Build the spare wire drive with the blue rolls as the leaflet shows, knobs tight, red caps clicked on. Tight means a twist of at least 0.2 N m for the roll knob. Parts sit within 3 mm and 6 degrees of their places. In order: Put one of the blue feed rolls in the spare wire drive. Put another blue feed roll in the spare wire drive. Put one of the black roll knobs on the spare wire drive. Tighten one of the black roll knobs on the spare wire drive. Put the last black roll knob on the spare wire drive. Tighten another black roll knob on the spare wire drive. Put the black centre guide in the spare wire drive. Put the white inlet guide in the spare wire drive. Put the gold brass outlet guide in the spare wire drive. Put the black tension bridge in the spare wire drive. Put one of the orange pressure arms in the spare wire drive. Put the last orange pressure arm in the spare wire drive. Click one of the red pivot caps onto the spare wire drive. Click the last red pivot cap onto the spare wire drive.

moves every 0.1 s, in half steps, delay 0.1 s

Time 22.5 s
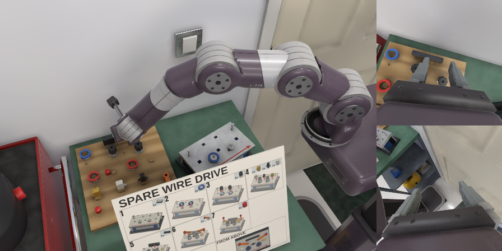C551 R665677465433574508523509597094e695568445 L444701407470579554586498550050e513609376

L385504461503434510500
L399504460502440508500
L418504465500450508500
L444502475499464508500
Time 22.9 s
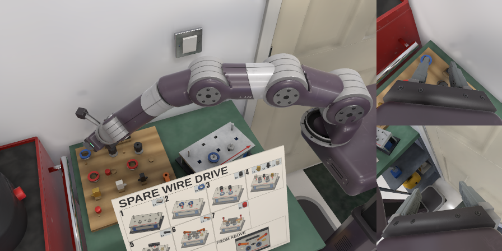C551 R665677465433574508523509597094e695568445 L419703399445576536554499584050e509621378

L467498486498478506500
L484496495498490504500
L496496498
hold
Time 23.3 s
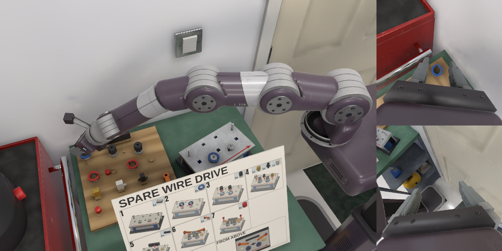C551 R665677465433574508523509597094e695568446 L411704396437574526537500593050e508627380

L502498498500500502500
L502498500
hold
hold
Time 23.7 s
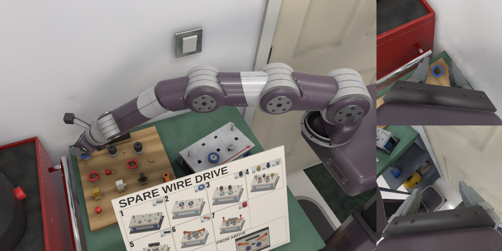C551 R665677465433574508523509597094e695568445 L411704396437573525537500593050e508627380

hold
hold
L504496500
hold
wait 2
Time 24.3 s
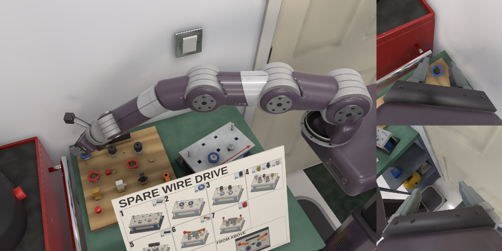C551 R665677465433574508523509597094e695568445 L411704396437573525537500593050e508626380

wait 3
L504506500
L504516500
L504528500
L504538500
L502536500
